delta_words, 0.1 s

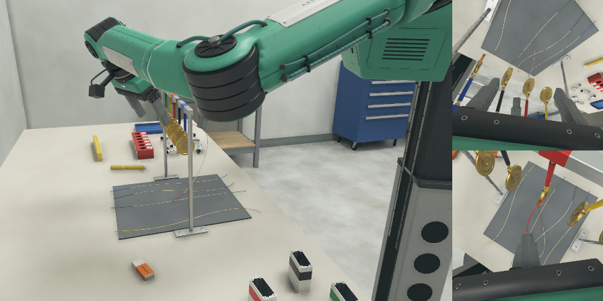R -60 267 958, -23 90 -38, -87 -1 50, 0. L -176 219 853, 33 87 37, -73 -1 68, 91. Base. Camera 1338, 1 34 94, 100 -2 0

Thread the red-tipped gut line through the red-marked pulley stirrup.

R left 2 up 2 near 1 tipaway 4 ccw 2 tipright 2 L right 0 B500500500
